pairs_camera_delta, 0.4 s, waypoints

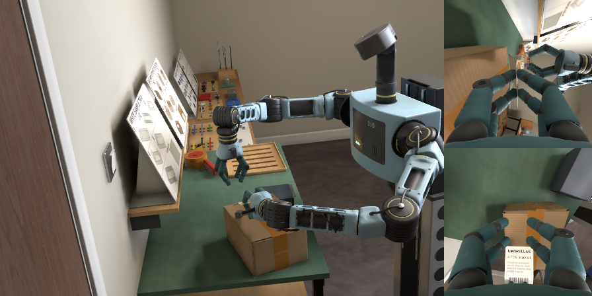R 36 101 1724, 11 92 37, 94 -22 26, 28, tips 18 -22 131, 19 22 131, -19 22 131, -19 -22 131. L 90 163 1576, -28 -7 96, -19 -97 -12, 0, tips 19 4 131, 19 -8 131, -19 -6 131, -19 6 130. Base. Camera 1756, -11 -92 -37

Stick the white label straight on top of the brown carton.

R: position x=+2 y=+6 z=-7 thumb thumb_x=+0 thumb_y=+0 thumb_z=+0 index index_x=+0 index_y=+0 index_z=+0 middle middle_x=+0 middle_y=+0 middle_z=+0 ring ring_x=+0 ring_y=+0 ring_z=+0 | L: position x=+0 y=+7 z=+6 thumb thumb_x=+0 thumb_y=-9 thumb_z=-5 index index_x=+0 index_y=+12 index_z=-6 middle middle_x=+0 middle_y=+12 middle_z=-7 ring ring_x=+0 ring_y=-11 ring_z=-6 | base forward=+0 left=+0 turn_left=+0.0
